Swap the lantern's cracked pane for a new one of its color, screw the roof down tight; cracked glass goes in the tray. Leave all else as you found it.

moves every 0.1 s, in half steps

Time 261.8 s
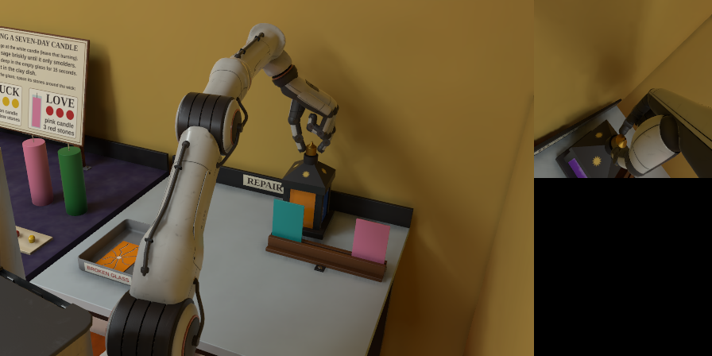C527 R535638578500600499600500500014t520543677i522593678m509564589r486560579l469560572e477582471

R500494496502426501500t500500499
R500496496504422500500
R500496496506420501500
R501494494505428502500
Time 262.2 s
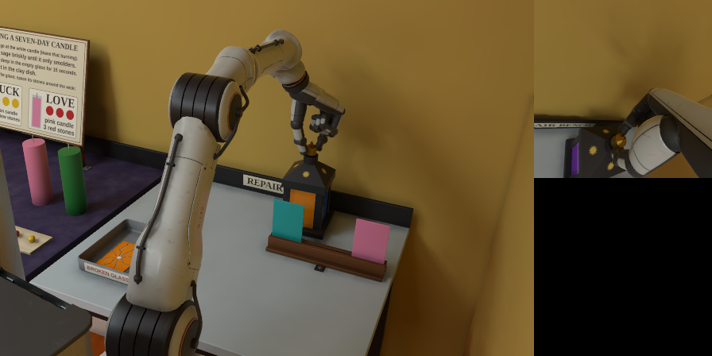C527 R535638577500600499580501560014t520543676i522592678m509564589r486561579l469560572e477571456

R502494496504438502500m500500501r500500501l500500501
R502496496504446502500
R502496496504448502500i500499500
R502496496504450502500
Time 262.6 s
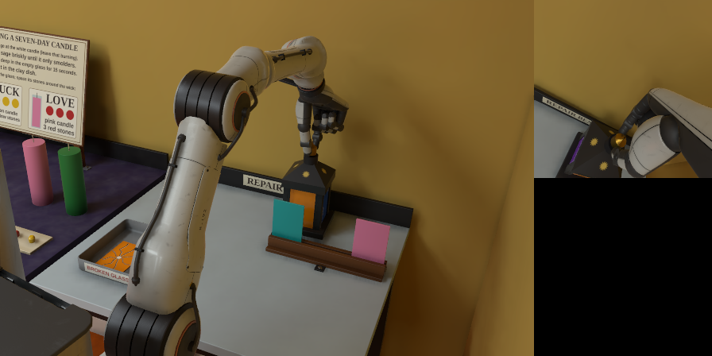C527 R536638577501600499547501588014t520543676i522592678m509564590r486560580l468560573e481569452

R501496498504452502500
R499496497503452503500
R499496497503450503500
R501496498502448501500
